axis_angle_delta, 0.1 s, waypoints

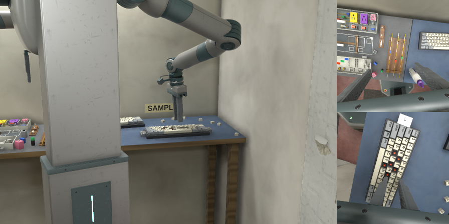R 363 -583 870, -1 -7 -100, 100 -9 0, 31. L 568 -18 1074, 0 0 -100, 0 -100 0, 128. Base. Camera -1197 268 1334, 87 -44 -24, -45 -89 0

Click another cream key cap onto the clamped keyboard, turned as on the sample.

right position: 1.0 -11.4 0.0; rotation: -0.41 -0.03 0.91 16.6
left position: 0.1 -0.1 -0.1
base: 0.0 0.0 0.0
